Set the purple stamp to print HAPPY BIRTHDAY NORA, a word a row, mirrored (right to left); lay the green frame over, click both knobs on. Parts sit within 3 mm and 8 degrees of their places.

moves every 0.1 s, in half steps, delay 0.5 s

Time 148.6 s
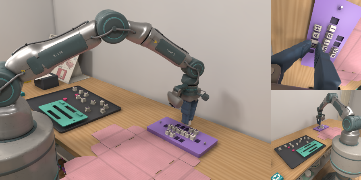C523 R559642490500600498429499430015e478533466

hold
R494496501
hold
R496496502
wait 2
R497510500
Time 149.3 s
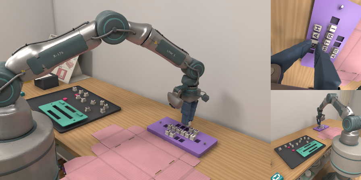C523 R559642490499600498429499430015e478533466

R497520500
R497522500
R497516500
R497512500
R497510500
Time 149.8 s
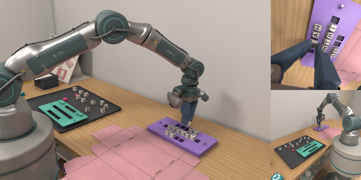C523 R559642490500600499429499430015e478534466

R497508500
R497508500
hold
hold
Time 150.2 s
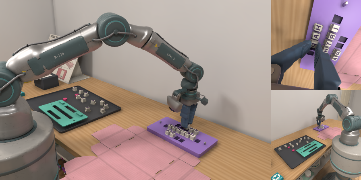C523 R559647490499600498429498430015e479536466

R498500499500500500510
R498500499500500500506
hold
hold
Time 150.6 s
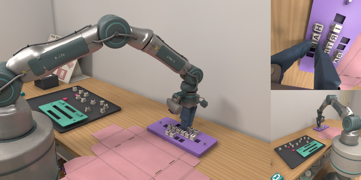C523 R559649490500600498429499430016e480537467

hold
hold
hold
hold
R496494499
